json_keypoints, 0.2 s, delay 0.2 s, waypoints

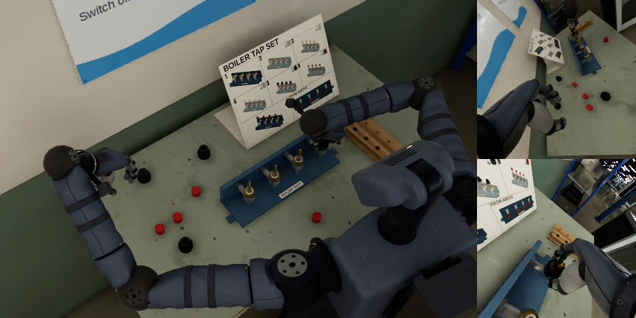R 492 -134 909, 5 3 -100, 26 -97 -1, 35, tips 15 22 124, 24 72 125, 6 71 125, -10 43 56, -22 42 51. L 480 481 1093, 1 0 -100, -44 90 0, 35, tips 15 -22 124, 24 -72 125, 6 -72 126, -10 -40 66, -21 -39 59. Base. Camera -253 512 2139, 53 -25 -81, -43 -90 0
{"right": {"points": [485.9, -137.7, 1029.1, 485.2, -108.0, 909.6, 499.4, -161.0, 908.9], "thumb": [14.7, 21.6, 124.2], "index": [23.9, 71.5, 125.3], "middle": [6.0, 71.2, 124.9], "ring": [-10.3, 43.2, 56.0], "little": [-22.1, 42.3, 51.1]}, "left": {"points": [479.4, 481.2, 1213.3, 468.0, 505.9, 1093.3, 492.2, 456.7, 1093.4], "thumb": [14.5, -21.9, 124.3], "index": [23.6, -71.5, 125.4], "middle": [6.3, -71.9, 125.7], "ring": [-9.8, -39.9, 65.7], "little": [-21.4, -38.8, 59.4]}, "base": [0.0, 0.0, 0.000]}

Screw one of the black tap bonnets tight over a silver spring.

{"right": {"points": [486.7, -131.7, 1027.1, 503.6, -117.9, 907.4, 481.0, -151.0, 907.1], "thumb": [16.9, 47.2, 117.3], "index": [21.8, 58.2, 122.3], "middle": [6.2, 58.7, 121.0], "ring": [-9.7, 42.1, 56.3], "little": [-21.4, 41.3, 51.7]}, "left": {"points": [480.7, 480.2, 1213.1, 469.3, 504.8, 1093.0, 493.4, 455.8, 1093.1], "thumb": [14.7, -21.6, 124.3], "index": [23.6, -71.9, 125.4], "ring": [-9.9, -39.8, 65.1], "little": [-21.1, -39.0, 58.5]}}
